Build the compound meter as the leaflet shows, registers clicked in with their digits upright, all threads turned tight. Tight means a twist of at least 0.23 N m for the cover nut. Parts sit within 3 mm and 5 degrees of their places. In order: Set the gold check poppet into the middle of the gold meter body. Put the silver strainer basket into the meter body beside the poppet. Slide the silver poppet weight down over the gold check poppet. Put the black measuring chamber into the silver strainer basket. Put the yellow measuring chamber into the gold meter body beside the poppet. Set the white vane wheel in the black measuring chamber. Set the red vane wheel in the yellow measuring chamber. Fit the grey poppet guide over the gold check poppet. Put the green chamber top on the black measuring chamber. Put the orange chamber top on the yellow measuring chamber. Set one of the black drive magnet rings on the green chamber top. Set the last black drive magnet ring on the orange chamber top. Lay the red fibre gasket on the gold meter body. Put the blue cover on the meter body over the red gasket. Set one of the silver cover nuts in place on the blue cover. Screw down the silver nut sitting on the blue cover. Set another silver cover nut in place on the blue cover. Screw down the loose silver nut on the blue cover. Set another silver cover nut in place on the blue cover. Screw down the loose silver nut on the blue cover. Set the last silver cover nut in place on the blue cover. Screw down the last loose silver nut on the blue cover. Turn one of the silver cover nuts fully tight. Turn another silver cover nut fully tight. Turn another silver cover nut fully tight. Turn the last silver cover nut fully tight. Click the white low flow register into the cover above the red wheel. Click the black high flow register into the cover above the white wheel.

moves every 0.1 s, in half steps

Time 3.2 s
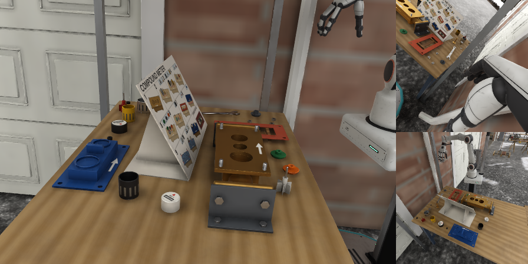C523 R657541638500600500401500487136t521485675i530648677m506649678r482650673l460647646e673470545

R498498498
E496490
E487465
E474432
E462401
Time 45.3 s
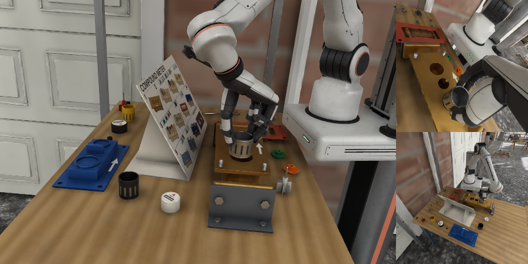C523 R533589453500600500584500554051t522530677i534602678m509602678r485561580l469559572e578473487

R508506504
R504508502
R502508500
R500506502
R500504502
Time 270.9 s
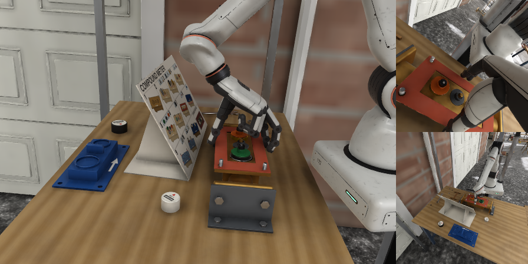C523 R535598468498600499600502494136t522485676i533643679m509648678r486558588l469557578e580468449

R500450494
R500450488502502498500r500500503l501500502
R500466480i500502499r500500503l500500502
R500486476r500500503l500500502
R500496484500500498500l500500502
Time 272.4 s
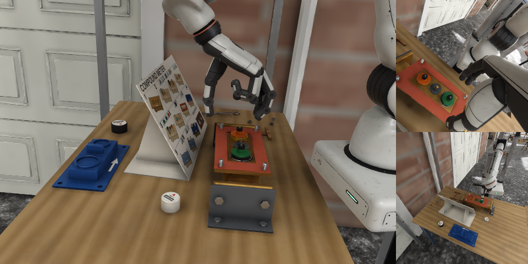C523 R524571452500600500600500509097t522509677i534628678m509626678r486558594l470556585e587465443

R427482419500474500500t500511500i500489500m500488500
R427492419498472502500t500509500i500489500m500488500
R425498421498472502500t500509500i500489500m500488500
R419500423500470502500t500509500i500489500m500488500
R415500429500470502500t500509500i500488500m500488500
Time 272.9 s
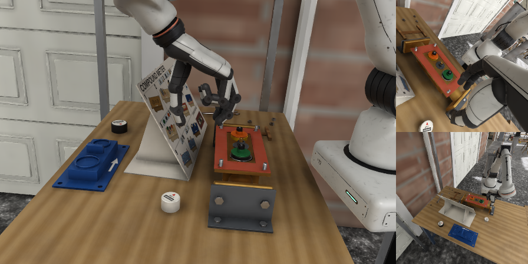C523 R503569431501600501594499535064t521524677i534611678m509607678r486558594l470556585e572473433

R413500437498470502500t500509500i500488500m500488500
R411500453498470502500t500509500i500487500m500488500
R414500467498470502500t500510500i500487500m500495500
R416500483498472502500t500510500i500494500m500495500
R416500497500472504500t500500499
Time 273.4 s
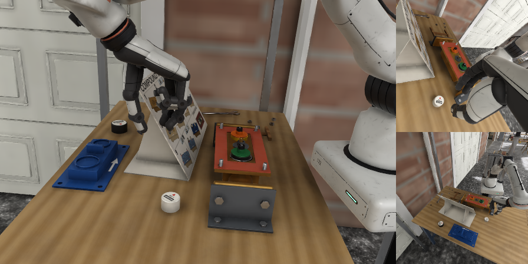C523 R479569421502600500581499559035t522538677i534594678m509594678r486558594l470556585e555489424

R414500515500472504500t500504499i499497499m500494499r500500498l500500499
R414500531498470504500t500502500i500498500m500499500r500499500l500499500
R415500551498470502500t500503500i500498500m500499500
R415498567500468502500t500506499i500496499m500498499r500500498l501500498
R421498581500466504500t500501500i500499500m500501500r500501500l501500500
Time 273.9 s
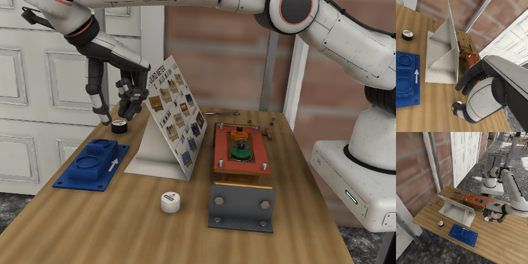C523 R456569433502600499561499579028t522541676i533590678m509590677r486557592l470555583e542507424

R429498589500466504500t500501500i500501500r500500501
R435496595502468504500
R439500597502468504500
R443508597500468504500
R447520597500470504500
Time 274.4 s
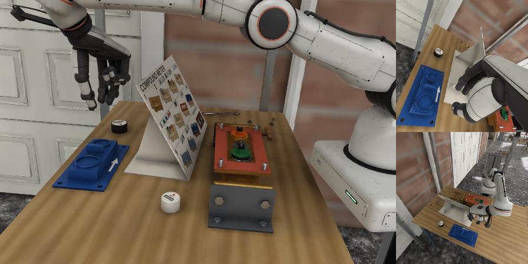C523 R440571458501600499535500594030t522541676i534592678m509592678r486557594l470555584e536516433

R451542591502472504500
R455562579502474504500
R465580561502476504500
R475590544502480504500
R486588528500484504500
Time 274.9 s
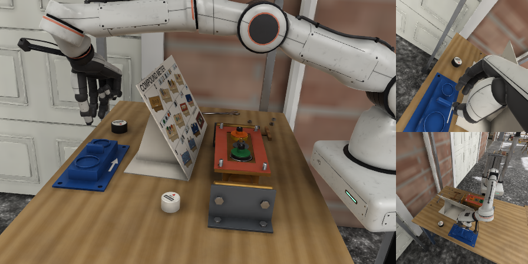C523 R431591475502600500513500599030t522541676i534592678m509592678r486557594l470555584e534519441

R492580514500486504500
R496558506502490504500
R500542502502494504500
R502522500
hold
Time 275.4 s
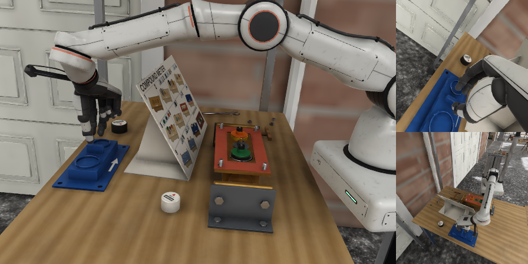C523 R430603477500600500507500600030t522541676i534592678m509592678r486557594l470555584e535518442

hold
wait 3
R504498500
hold
hold
R502500500
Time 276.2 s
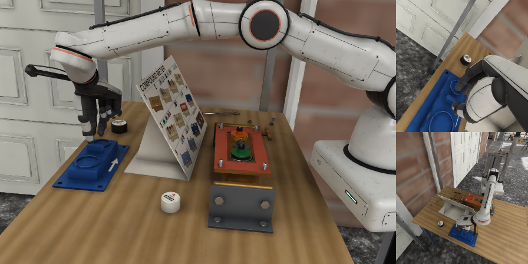C523 R430603477500600500507500600030t522541676i534592678m509592678r486557594l470555584e535517442

R504512500
R504528498
R504534498
R504530498
R504520500
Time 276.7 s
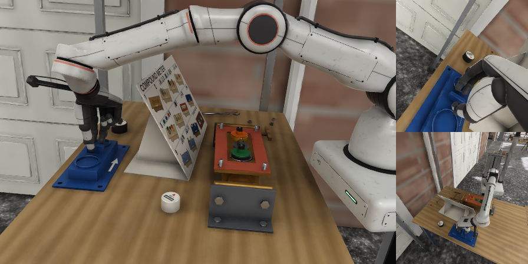C523 R431610476500600500507500600030t522541676i534592678m509592678r486557594l470555584e534520442

R502510500
R502502500
R502500500
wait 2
Rt500502500i500497500m500497500
Rt500504500i500495500m500495500
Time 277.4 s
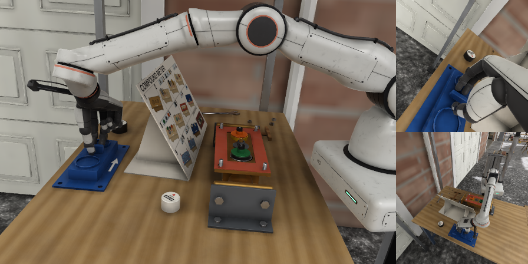C523 R431612476500600500507500600029t522541676i534592678m509592678r486557594l470555584e534520442

Ri500495500
Rt500503500i500495500m500495500
Rt500503500i500495500m500495500
Rt500503500i500495500m500495500
Rt499503500i500495500m500495500
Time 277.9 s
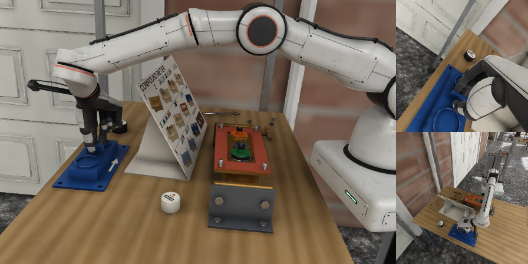C523 R431612476500600500507500600016t522547676i534584678m509584678r486557594l470555584e534520442

Rt499503501i500500499m500501500
Rt500503500i500501499
Rt500504500m500501499
Rt500506500
Ri500501500
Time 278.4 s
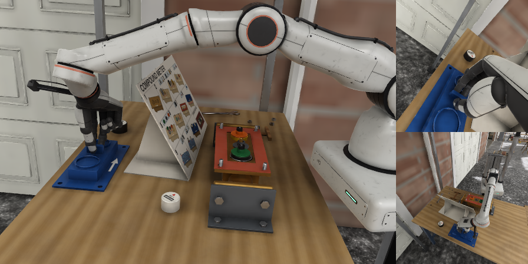C523 R431612476500600500507500600012t521552677i534585678m509585678r486557594l470555584e534520442

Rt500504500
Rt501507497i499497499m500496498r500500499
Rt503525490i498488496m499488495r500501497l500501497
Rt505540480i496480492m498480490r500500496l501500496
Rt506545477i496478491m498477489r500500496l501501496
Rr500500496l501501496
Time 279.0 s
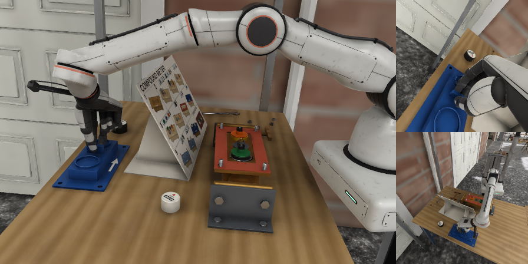C523 R431612476500600500507500600005t521557676i533584677m508584677r486557590l470556581e534520441

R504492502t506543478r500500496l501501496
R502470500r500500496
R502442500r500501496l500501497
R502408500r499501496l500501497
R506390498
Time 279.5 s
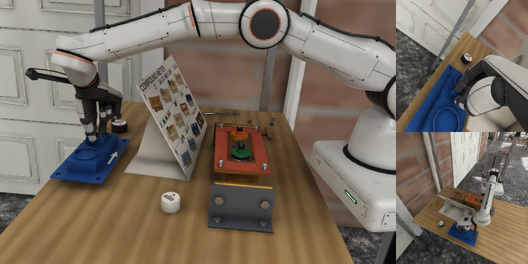C523 R431602476500600500507500600005t521557676i533584677m508583677r486557584l470558576e536516441

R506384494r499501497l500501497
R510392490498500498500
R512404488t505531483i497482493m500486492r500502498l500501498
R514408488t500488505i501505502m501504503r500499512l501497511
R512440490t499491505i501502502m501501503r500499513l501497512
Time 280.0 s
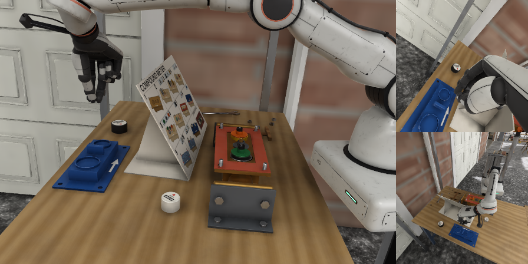C523 R433573474499600500507500600000t522568672i533579676m509577675r486558583l469558575e540507441

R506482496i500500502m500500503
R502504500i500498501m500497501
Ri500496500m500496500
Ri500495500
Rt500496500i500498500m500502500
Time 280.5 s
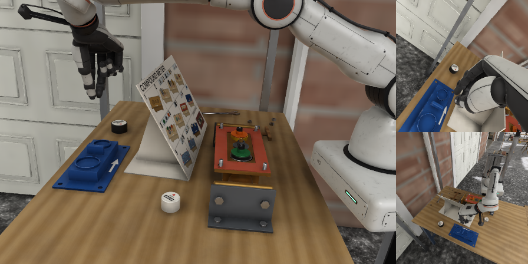C523 R433570473500600500507500600000t521559677i534578678m509575678r486557594l470556585e540507440

R500498504t500491500i500505500m500508500
R496498506t500486500i500512500m500513500
R496528508t500487500i500513500m500513500
R498572506
R500598504
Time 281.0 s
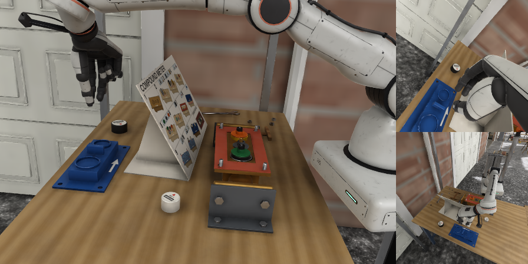C523 R432578475500600500507500600024t521544677i534589678m509589678r486557594l470556585e538510441

R500600502
R502590502
R502578500
R502558500
R502542498
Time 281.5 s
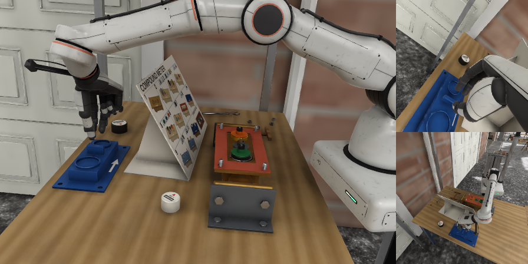C523 R432600475501600500507500600026t521543676i534590678m509590678r486557594l470556585e536515441

R502524500
hold
hold
hold
hold
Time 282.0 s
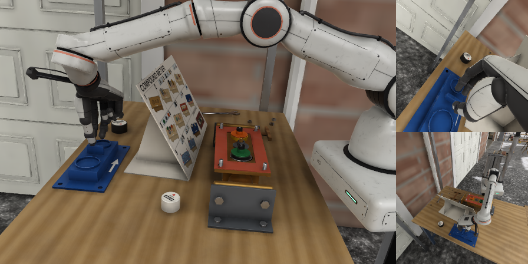C523 R432604475500600500507500600026t521543676i534590678m509590678r486557594l470556585e536516441

R500496500
hold
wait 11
R502496500
hold
R502496500
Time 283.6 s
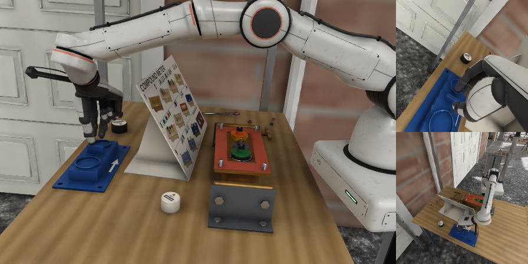C523 R431604475500600500507500600026t521543676i534590678m509590678r486557594l470556585e535516441

hold
hold
R502514500
R502530500
R502536500
R502530500
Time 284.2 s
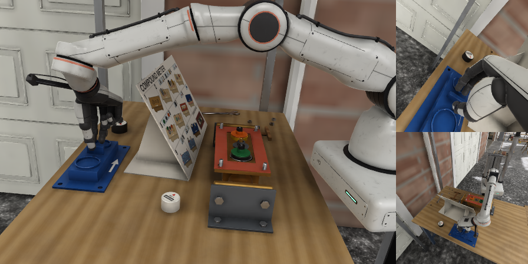C523 R431609475500600500507500600026t521543676i534590678m509590678r486557594l470556585e535519441

R502522500
R502512500
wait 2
Rt500499500
hold
Rt500502500i500497500m500497500
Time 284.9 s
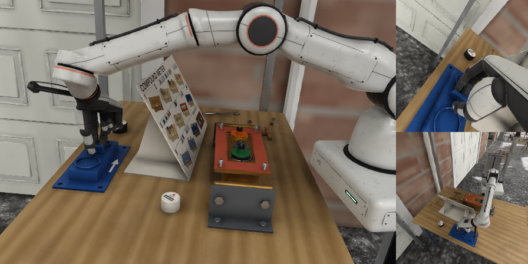C523 R431612475500600500507500600026t521544676i534590678m509590678r486557594l470556585e534520441

Rt500504500i500495500m500495500
Rm500495500
Rt500504500i500495500m500495500
Rt500503500i500495500m500495500
Rt500503500i500499500m500500499
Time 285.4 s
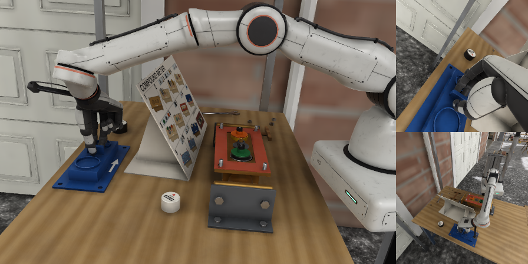C523 R431612475500600500507500600015t521549676i534585678m509585678r486557594l470556585e534520441

Rt500503500m500501499
Rt500503500
Rt500504500
hold
Rt500504500
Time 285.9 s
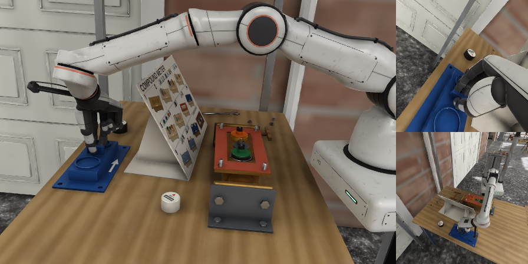C523 R431612475500600500507500600011t522553676i534585678m509586678r486557594l470556585e534520441

hold
Rt500499500i500498500
Rt502519493i498488496m499490496r500500498l500500498
Rt505539481i496478491m499481491r500500496l500500496
Rt507552470i495471487m498474486r500500496l501500496
Rr500500496l501501496
Rr500500496l501501496
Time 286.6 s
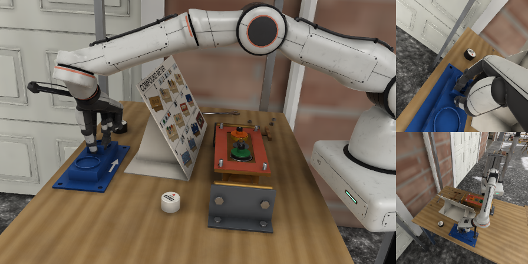C523 R431613475500600500507500600005t522557676i537583678m501583676r486557589l470556580e534520441

Rr500500496
R502494498r500501496l500501497
Rr500501496l500501497
R502490500
R502488500t506551471i491472487m507475487r500501496l500501497
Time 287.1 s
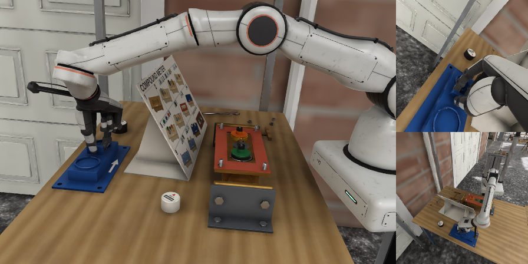C523 R431612475500600500507500600005t522556676i537583678m500582676r486558583l470558575e534520441

R502484500
R502482500
R502482502t506551471i494470486r499502498l500501499
R502484502
Rt504550471l500501499
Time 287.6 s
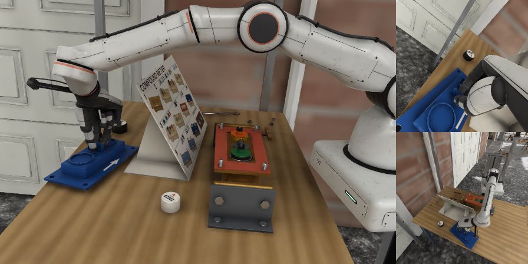C523 R431610475500600500507500600002t525558675i522585677m501577675r486560580l469559573e535519441

R502486500
Rt498549471m505485491r500501499
Rt496549471i506467486m505487492
Rt494546474i506469487m505488493
R502494500500498500500t491542477i506471488m504491494
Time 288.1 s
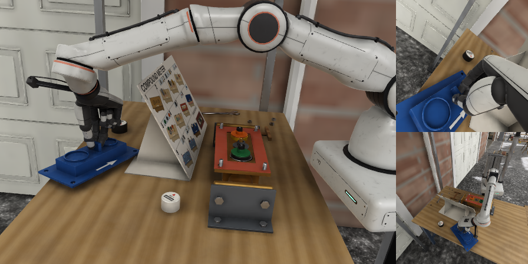C523 R431609475500600500507500600002t529558675i528585678m507577675r486561579l469560572e535519441

R502494500500494500500t489539480i504473490m502492496
R502494500500490502500t487537481i500475490m500491495
R504492500500490502500t488535482i497478491
R504492500500488500500t495534484i496481493m499483492
R502492498500486500500t505531486i497486494m499479490
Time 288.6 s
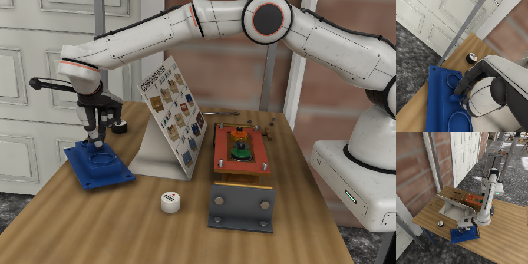C523 R431610475500600500497500600001t505560673i532575675m510588679r486561579l469560572e536514441

R502494500500486502500t512529488i499491496m498477490
R502492500500488502500t516527489
R504500500498490500500t518522491i499496499m497482492
R504500500498492500500i499496499
R504500500500496500500
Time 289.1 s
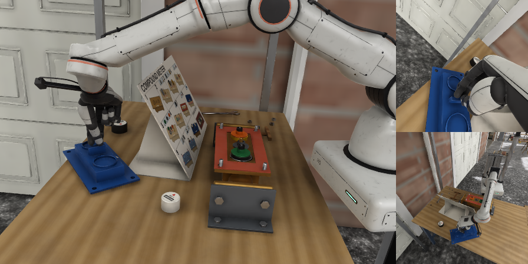C523 R431609475499600500486500599000t508567671i531569673m509584677r486561579l469560572e539509442

hold
R502500500
hold
hold
R502498500t516519493i500498499m499486494r500500501l501499501
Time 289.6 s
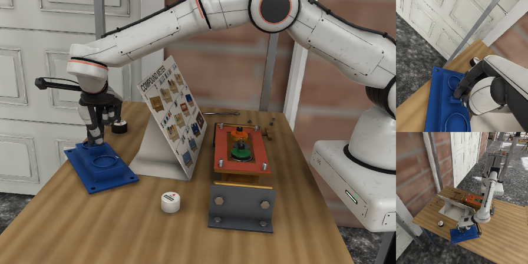C523 R431609475500600500486500599000t508567671i531570673m509584677r486561579l469560572e539509442

R502490500500500500500t514502500i501507502m499494497r500498506l502497504
R502480500500494500500t511483505i502517504m500503500r500497512l501498507
R502476500500488500500t509477505i502519504m499506500r500499508l501498507
R506478500500478500500t504477504m500508501r500499504
R508482500500470500500t502488502r500500503l500499502
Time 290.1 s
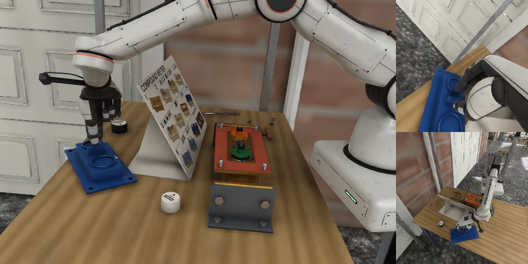C523 R432604475500600500473500596024t521544676i534589678m509590678r486558589l470556580e542503442

R508486498500466500500l500500502
R508490498500464500500r500500503l500500502
R508494498498466500500r500499502l500500502
R506496498498472500500r500499502l500500502
R504498500500484500500l501500502
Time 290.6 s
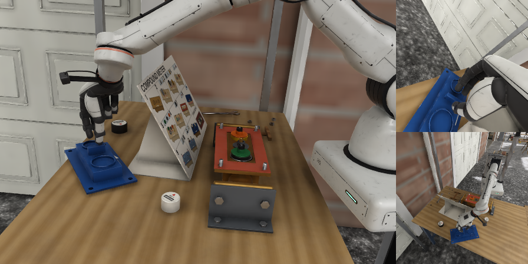C523 R433603474501600500446500584027t522542677i534590678m509590678r486557594l469556583e548494444

R502498500500494502500
Rl501499501
hold
hold
hold
R500506504500504500500
